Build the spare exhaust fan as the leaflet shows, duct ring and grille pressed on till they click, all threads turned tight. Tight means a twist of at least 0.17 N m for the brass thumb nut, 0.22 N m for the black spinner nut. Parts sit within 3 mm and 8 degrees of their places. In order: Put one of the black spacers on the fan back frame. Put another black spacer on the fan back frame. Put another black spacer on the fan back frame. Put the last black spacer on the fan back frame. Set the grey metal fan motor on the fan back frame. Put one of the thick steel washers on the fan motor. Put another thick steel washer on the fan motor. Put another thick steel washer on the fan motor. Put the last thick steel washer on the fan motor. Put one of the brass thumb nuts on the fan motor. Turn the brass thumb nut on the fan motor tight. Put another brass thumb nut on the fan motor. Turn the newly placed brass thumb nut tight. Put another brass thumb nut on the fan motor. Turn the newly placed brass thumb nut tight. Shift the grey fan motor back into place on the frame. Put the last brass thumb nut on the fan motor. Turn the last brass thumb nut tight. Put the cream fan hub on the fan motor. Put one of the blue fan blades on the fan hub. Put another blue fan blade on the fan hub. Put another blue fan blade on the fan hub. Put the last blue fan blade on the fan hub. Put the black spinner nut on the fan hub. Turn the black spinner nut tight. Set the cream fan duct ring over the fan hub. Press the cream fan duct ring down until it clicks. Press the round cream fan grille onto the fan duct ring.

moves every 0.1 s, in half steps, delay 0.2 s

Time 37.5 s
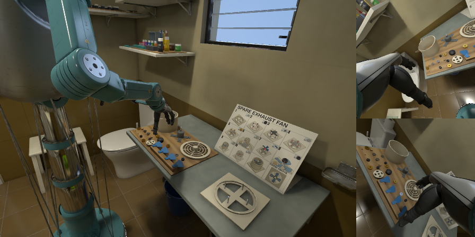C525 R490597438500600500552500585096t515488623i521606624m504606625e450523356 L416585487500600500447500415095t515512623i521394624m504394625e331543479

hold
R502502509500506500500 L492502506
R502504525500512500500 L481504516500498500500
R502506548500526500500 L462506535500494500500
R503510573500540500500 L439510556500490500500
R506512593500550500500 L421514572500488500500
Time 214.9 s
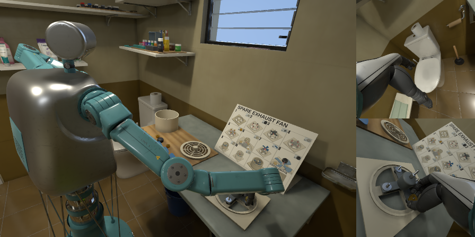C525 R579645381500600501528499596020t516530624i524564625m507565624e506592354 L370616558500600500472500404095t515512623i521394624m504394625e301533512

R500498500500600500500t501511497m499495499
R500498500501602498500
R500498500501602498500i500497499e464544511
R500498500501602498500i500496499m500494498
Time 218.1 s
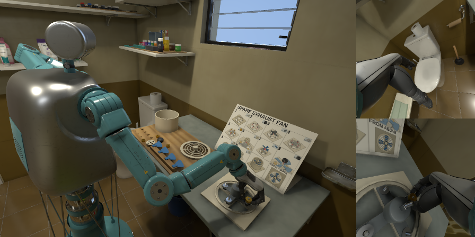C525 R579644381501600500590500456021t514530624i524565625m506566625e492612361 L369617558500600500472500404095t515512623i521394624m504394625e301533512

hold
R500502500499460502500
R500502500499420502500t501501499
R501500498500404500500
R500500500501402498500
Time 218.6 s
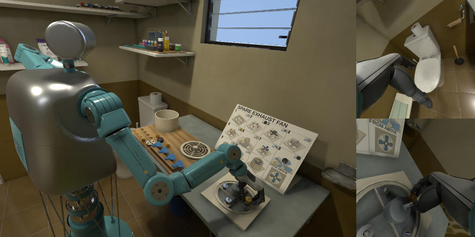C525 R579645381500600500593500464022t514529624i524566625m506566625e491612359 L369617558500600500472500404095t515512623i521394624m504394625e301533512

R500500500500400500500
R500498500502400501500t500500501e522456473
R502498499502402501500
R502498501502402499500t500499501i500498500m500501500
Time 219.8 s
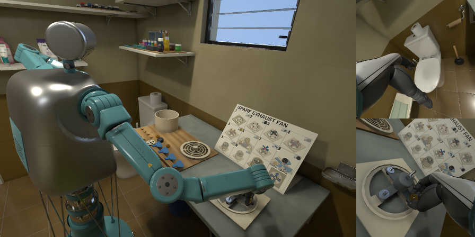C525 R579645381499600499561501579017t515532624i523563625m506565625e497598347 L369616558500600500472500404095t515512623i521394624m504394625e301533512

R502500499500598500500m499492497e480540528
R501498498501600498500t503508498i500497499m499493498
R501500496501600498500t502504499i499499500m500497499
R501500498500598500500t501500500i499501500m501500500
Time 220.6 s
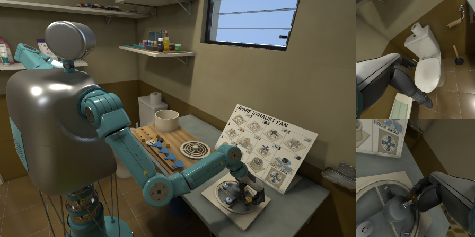C525 R579645381500600501591500458020t513530624i524564625m507566625e492612361 L369616558500600500472500404095t515512623i521394624m504394625e301533512

Rt501500500
R500502500500488500500
R500502500500452500500
R500502500500416500500
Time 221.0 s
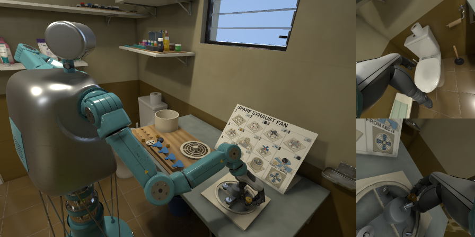C525 R579644381500600500589500455023t514529624i524566625m507568625e492612361 L369616558500600500472500404095t515512623i521394624m504394625e301533512

R501500498500400500500
R500498500500398500500
R500498500502398501500
R500498500502398501500t500499500
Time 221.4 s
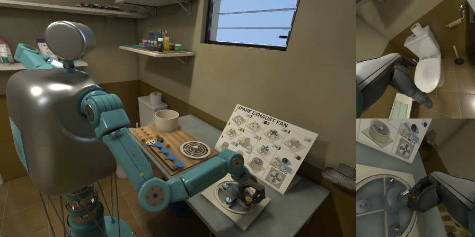C525 R579645381500600499600500504023t514529624i524566625m507568625e489608351 L369616558500600500472500404095t515512623i521394624m504394625e301533512

R502498501502398501500t500498500m499500500
R502498501502400499500t501504500i500497500m499496500
R502498501502412499500i500496500m499495500
R502500501502422501500i500496500m500495500
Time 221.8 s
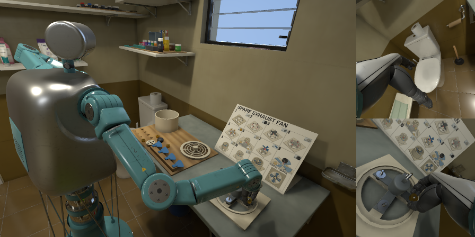C525 R579645381499600499571501570023t514528624i524566625m507568625e495598345 L369616558500600500472500404095t515512623i521394624m504394625e301533512

R500498500500440500500t500499500i500496500m500495500
R500500500500468500500i500496500m500500499
Rt498507498i500499499m500498498
Rt499519494i499495498m500494497
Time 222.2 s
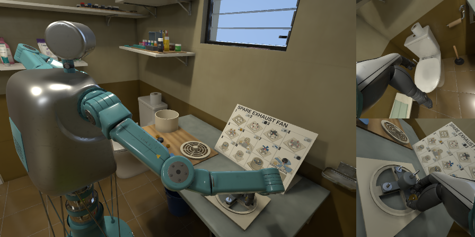C525 R579645381500600501523499597019t517529625i524562625m507563626e507590355 L369616558500600500472500404095t515512623i521394624m504394625e301533512

Rt501529490i498490496m499488496
Rt501530488i498487495m499486494
Rt500528489
Ri498489496
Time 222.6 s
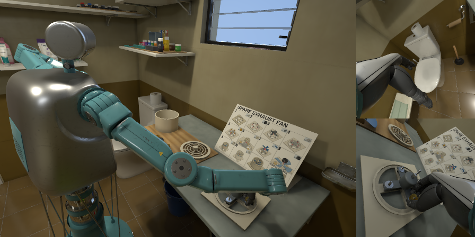C525 R579645381500600500519500598015t518532624i524560625m506563625e508589356 L369616558500600500472500404095t515512623i521394624m504394625e301533512

R501500502500502500500
R501502502500522500500
R503504503500544500500
R502504501501556498500
R504504499501558498500
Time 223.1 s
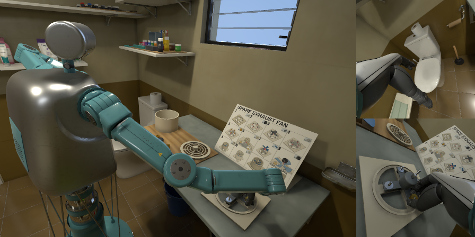C525 R579645381499600500525500597013t518532624i524559624m506562625e507591355 L369616558500600500472500404095t515512623i521394624m504394625e301533512

R504502499501540498500
hold
R504502499500506500500t506527489i498493497m499484493
hold
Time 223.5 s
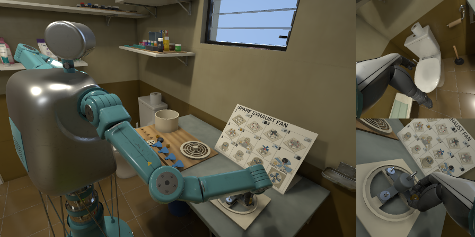C525 R579645382500600500556500583013t513533624i524557624m506564625e498595346 L369617558501600500472500404095t515512623i521394624m504394625e301533512

hold
hold
R505504497500524500500
R507504498500546500500
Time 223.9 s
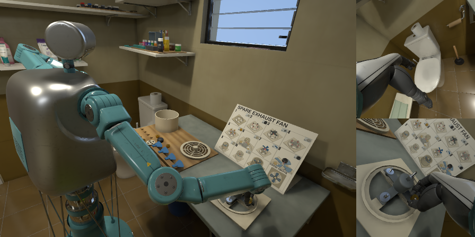C525 R579645382500600500558500582013t514532624i524557624m506564625e498595346 L369617558500600500472500404095t515512623i521394624m504394625e301533512

R507504498498556499500
R505504495498554499500t507527489
R505502495501536498500
R503502495501516498500
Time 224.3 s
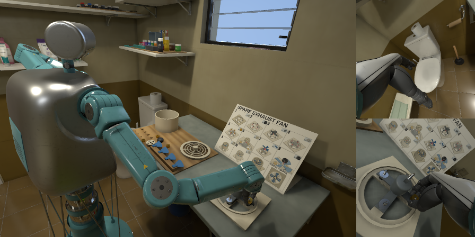C525 R579645382500600500576500565013t514533624i524557624m506564625e495597344 L369617558500600500472500404095t515512623i521394624m504394625e301533512

hold
hold
Rt506521492i499495498m499487495
Rt502507498i500498499m500495498
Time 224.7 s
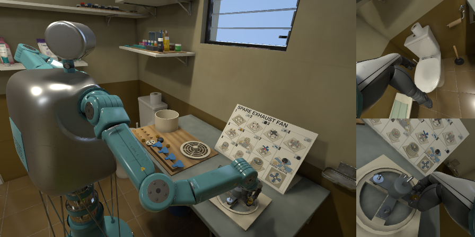C525 R579645382501600500585499553013t514533624i524557624m506564625e493598343 L369617558500600500472500404095t515512623i521394624m504394625e301533512

Rt500499500i500501500m500501500
Rt500499500i500501500m500501500
Rt500498500i500502500m500501500
Rt500498500i500502500m500502500
Rt500497500i499503500m500503500
hold
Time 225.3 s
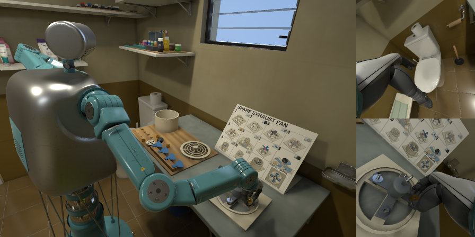C525 R580645381501600500585499552019t514530624i524560624m507567625e493598343 L369616558500600500472500404095t515512623i521394624m504394625e301533512

R500500500500496500500i499502500m500500499
R502498499499470502500m500498500
R503494497499440502500
R503494497500426500500t500499500i501500500
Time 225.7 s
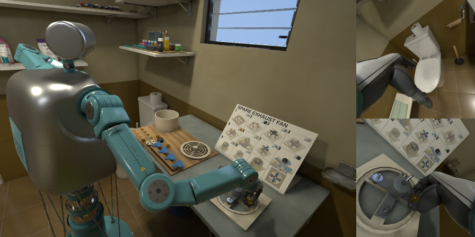C525 R580646381500600500584500555023t513528624i523563624m507569625e493598343 L369616558500600500472500404095t515512623i521394624m504394625e301533512

R502498501501424498500t502503500i501501501m500498500
R502500501500428500500t502505500i500499501m500495500
R500500500500432500500i500498501m500495500
R500498500500450500500t500499500i500496500m500495500
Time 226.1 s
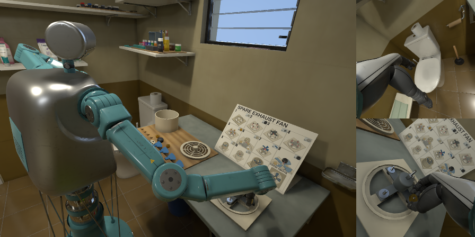C525 R580645381500600500545500589022t514528624i524564625m507566625e501593347 L369616558500600500472500404095t515512623i521394624m504394625e301533512

R499500502500476500500i500496500m500500499
R500502500i500495500
hold
Rt500503500i500499500m500499500
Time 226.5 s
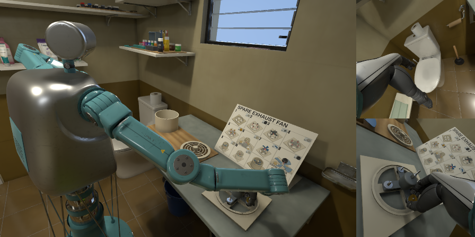C525 R580645381500600501518499598020t515527625i524560625m507563625e510588357 L369616558500600500472500404095t515512623i521394624m504394625e301533512

R500502500t501511497i499496498m499495498
Rt501515496i498494497m499493498
R500502500500506500500t501515496
R500504500500528500500t501516495i498492497m500492497
R500504500500548500500t502519494i499491497m500491497
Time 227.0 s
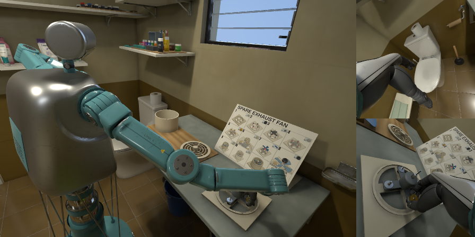C525 R580645381500600500518500598016t515530624i524559625m506563625e510588357 L369616558500600500472500404095t515512623i521394624m504394625e301533512

R501504498500558500500t503522493i498490497m500490496e452516440
R502504499500554500500t505524491i498490496m499488495
R502502501501534498500t507526490i497489496m499486494
R502502499501514498500t509526490
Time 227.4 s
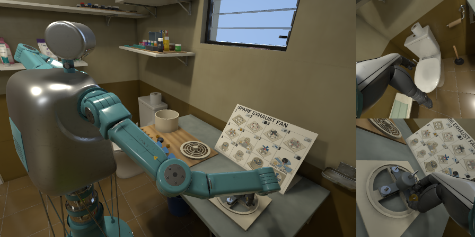C525 R580645381500600500545500589015t512530624i524558625m507563625e502591348 L369616558500600500472500404095t515512623i521394624m504394625e301533512

hold
Rt511526491
R504502499500502500500
R504504499500522500500t512526490
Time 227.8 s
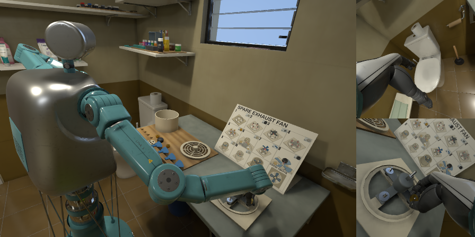C525 R580645381500600500558499582014t509531623i524557625m506563625e499592344 L369617558500600500472500404095t515512623i521394624m504394625e301533512

R505504497500554500500
R503502497500554500500
R503502497500530500500t513526490
Rt514526490m499484493
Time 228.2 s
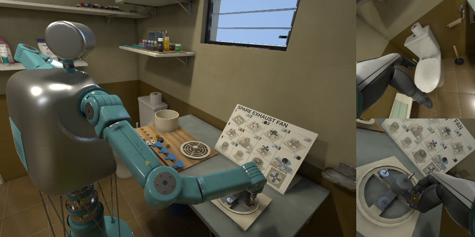C525 R580645381500600500574500567014t509531623i524557625m507563625e497592342 L369617558500600500472500404095t515512623i521394624m504394625e301533512

hold
Rt515526490
R503504497498508499500
R503504497498528499500t516526490
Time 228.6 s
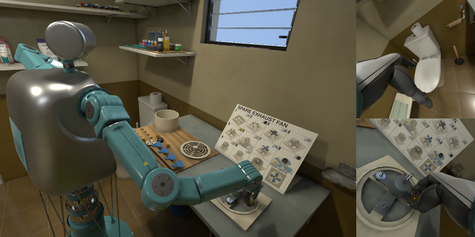C525 R580645381500600501579499562014t509531623i524557625m507563625e495593341 L369617558500600500472500404095t515512623i521394624m504394625e301533512

R503504497500542500500
R503504495500534500500t517527489i497489495
Rt514529489i497488496m498482492
Rt496520492m499486495
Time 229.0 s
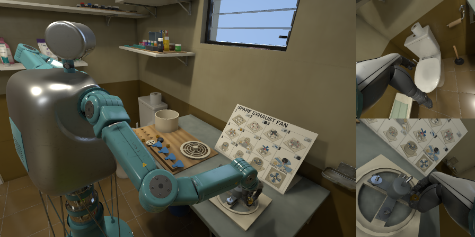C525 R580645382500600501589499546011t518533624i523555624m507563625e494593340 L369617558500600500472500404095t515512623i521394624m504394625e301533512

Ri499491497
Ri499488496m500494498
Rt494513494i499487495m500494497
Rt496514494i498486495m500493497
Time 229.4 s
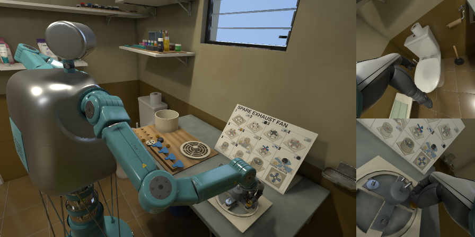C525 R580646381500600500590499543000t524547620i522555625m506552622e494594340 L369616558500600500472500404095t515512623i521394624m504394625e301533512

Rt495510495i498489495m500496498
Rt493498500i499499498m500504501
Rt491484504i501509500m500513503
Rt491480504i501512500m500515503
Rt492479504i500510501
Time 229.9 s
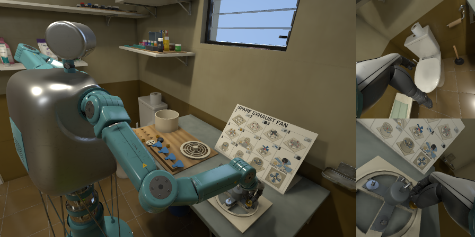C525 R581646381501600500590499543000t523546620i523556624m506554622e494594340 L369616558500600500472500404095t515512623i521394624m504394625e301533512

Rt493483503
Rt495488501
Rt496491501
R494500492500478500500t496493500
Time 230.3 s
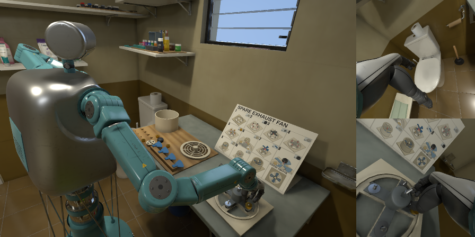C525 R580646381500600500590499543026t516526624i524567625m506567625e494594340 L369616558500600500472500404095t515512623i521394624m504394625e301533512

R487496480499444502500t496495500
R489496478500422500500t497499500
R497496487501414498500t496498500
R501498498500418500500t500503500i500495500m500495500
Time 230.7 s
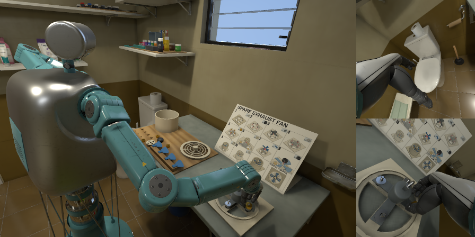C525 R578645379499600500577501564033t515519625i523567625m506567625e494592339 L369617558500600500472500404095t515512623i521394624m504394625e301533512

R503498503500426500500
R501496502501434498500t501505499i500495500m500495500
R502496501502458499500t499505499i500495500m500495500
R504498501502482501500i500495500m500495500
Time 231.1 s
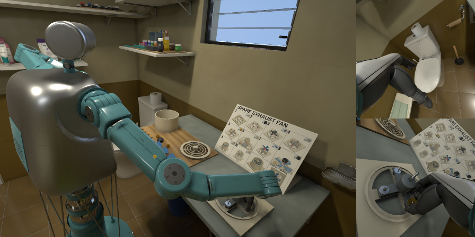C525 R578645378500600500531500595031t517517625i523563625m506563625e503589347 L369616558500600500472500404095t515512623i521394624m504394625e301533512

R501500502t496504500i500494500m500495500
Ri500494500m500495500
Ri501494500m500495500
Rt496504499i501493499m500495500
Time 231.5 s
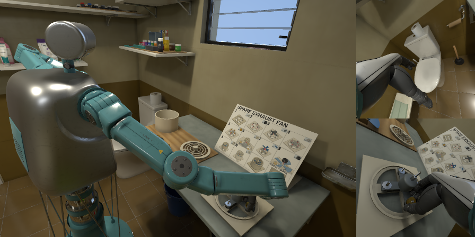C525 R578645378499600501519500598026t519517625i523558626m506557625e508587353 L369616558500600500472500404095t515512623i521394624m504394625e301533512

Rt496509498i500498499m500499499
Rt497518497i499496498m500497498
Rt498527493i498493496m499493495
Rt499533490i497488494m499489494
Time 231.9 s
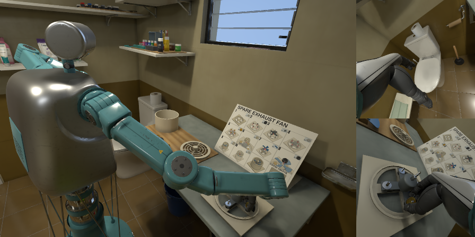C525 R578645378499600500519500598019t519518625i523551625m506553625e508587353 L369616558500600500472500404095t515512623i521394624m504394625e301533512

Rt499530491
Rt499530491i497486494m499488494
R499500502499504498500
R496502493498524499500t498530490i496488495e471516468
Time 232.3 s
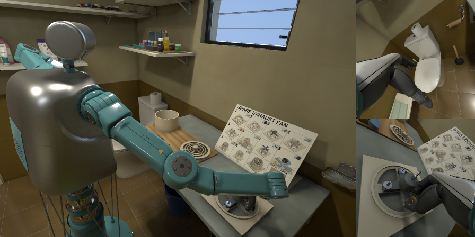C525 R578645378499600500519500598014t519523625i523551624m506552624e508587353 L369616558500600500472500404095t515512623i521394624m504394625e301533512

R493504481500544500500
R494502484501556498500t499529490i494489495m504490494
R497502489498554499500t501526491i495484493m504487493
R499502496500536500500
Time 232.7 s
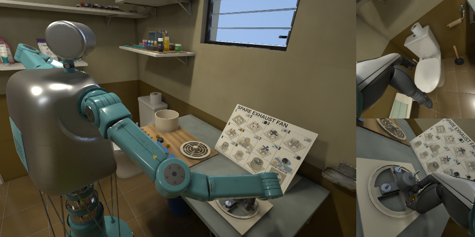C525 R578645376500600500540500592012t517527624i525554626m501553625e503589348 L369617558500600500472500404095t515512623i521394624m504394625e301533512

Rt503526491i494485493m500483491
hold
R501502496
Rt507526491m504486492
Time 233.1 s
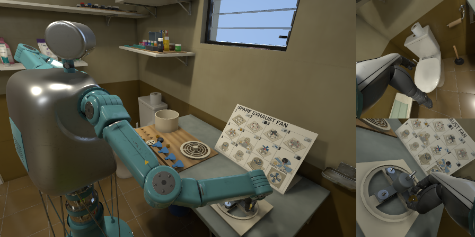C525 R577645376500600501558499581012t514527624i524554626m501554625e496591341 L369617558500600500472500404095t515512623i521394624m504394625e301533512

hold
R502502494498516499500
R500504492498544499500
R498504491500564500500
R498504493500570500500
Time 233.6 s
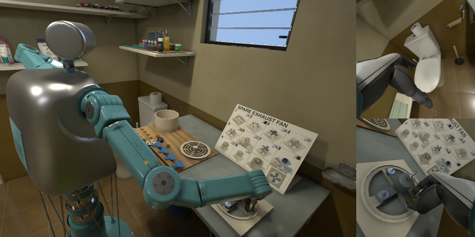C525 R577645376500600501561499579013t514527624i522554626m501554625e496591340 L369617558500600500472500404095t515512623i521394624m504394625e301533512

R499502496500558500500t510526491i498486494
R499502498500532500500
Rt512526491m505483491
R499502496t504524492i498488495m505480490
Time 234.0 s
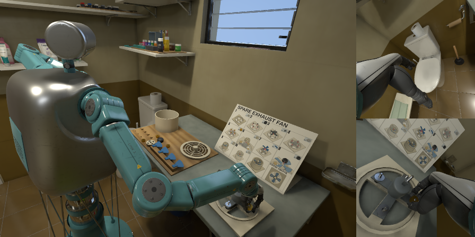C525 R577645375501600500588499547013t511527624i522552625m500557626e490593336 L369617558500600500472500404095t515512623i521394624m504394625e301533512

Rt500522492
Rt494515494i498490496m503484493
Rt495511496i498492497m501488494
Rt494506499i499498499m501494496
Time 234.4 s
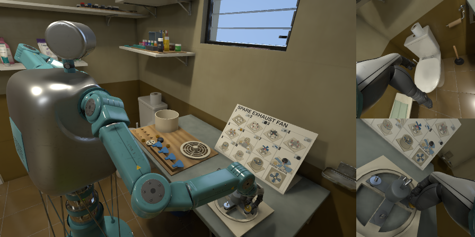C525 R578646375501600500590499543000t526540620i522546623m504551624e489593336 L370616558500600500472500404095t515512623i521394624m504394625e301533512

Rt493495502i500510501m501506499
Rt491488504i500515502m500514501
Rt491487503i501514500m501516501
Rt490487502i500512500m499511501
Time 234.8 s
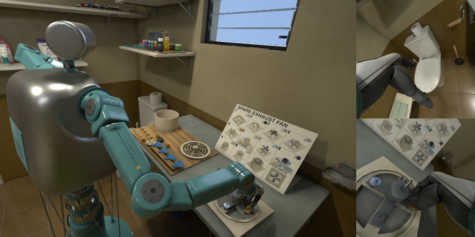C525 R577645375501600500590499543000t525539621i524550625m507552624e489593336 L369617558500600500472500404095t515512623i521394624m504394625e301533512

Rt489490501
Rt489492500m499501500
R500502494499494502500t489494500i500501500
R493500486499464502500t490495500
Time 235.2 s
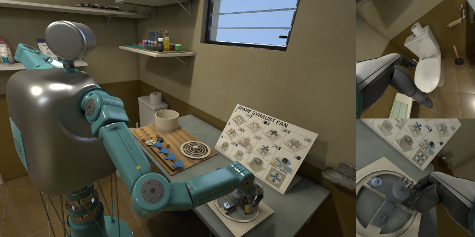C525 R577645375501600500591499542024t520528624i524566625m506567625e489593336 L369617558500600500472500404095t515512623i521394624m504394625e301533512

R489496478499432502500
R493496481500416500500
R498496493501414498500t500501500i500498500m500498500
R502498501501422498500t504503500i500496500m500495500
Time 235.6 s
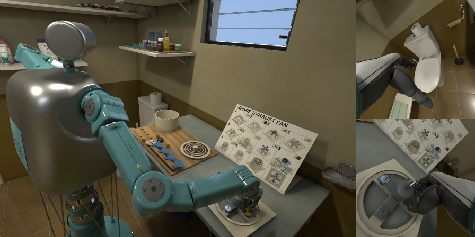C525 R576645373499600500578501563030t511522624i524567625m506567625e491591335 L369617558500600500471500404095t515512623i521394624m504394625e301533512

R503498503500428500500i500496500
R501498502500442500500t501505499i500495500m500495500
R498500501502466501500t497505499i501494500m500495500
Rt494505499i501498499m500495500
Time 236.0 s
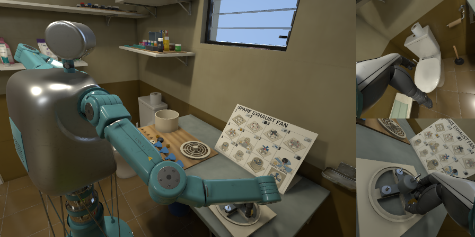C525 R576645372500600500533500594032t518518625i523567626m506563625e501587344 L369616558500600500472500404095t515512623i521394624m504394625e301533512

Rt493504499i501498499m500495500
Rm500495500
Rm500495500
Ri501498500m500495500
